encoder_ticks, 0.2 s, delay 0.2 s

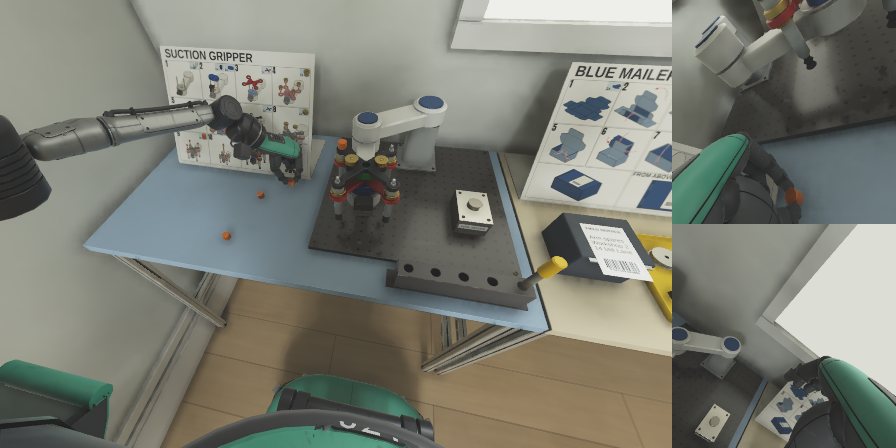R joints 117 44 -53 94 77 -115 42, 478 -213 498, 0 -1 -100, 100 0 0, 96, tips 15 -12 123, 21 106 124, 4 106 125, -13 107 122, -28 104 102. L joints 92 49 -104 71 123 -45 -55, 601 238 26, 0 0 -100, -50 87 0, 5, tips 15 -31 124, 17 -57 126, 7 -44 67, -9 -40 59, -21 -40 54. Torso joints 228. Base. Head 11 45. Camera 140 16 478, 59 14 -80, 19 -98 -3
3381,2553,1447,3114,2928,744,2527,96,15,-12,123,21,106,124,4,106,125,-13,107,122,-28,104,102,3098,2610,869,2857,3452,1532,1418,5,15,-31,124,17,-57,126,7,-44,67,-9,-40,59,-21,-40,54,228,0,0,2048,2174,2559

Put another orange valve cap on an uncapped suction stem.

3380,2554,1447,3115,2928,745,2527,96,15,-12,123,21,106,124,4,106,125,-13,107,122,-28,104,102,3227,2633,852,2936,3428,1467,1529,0,16,-44,121,18,-44,121,7,-44,64,-10,-41,57,-21,-41,52,228,0,0,2048,2174,2559
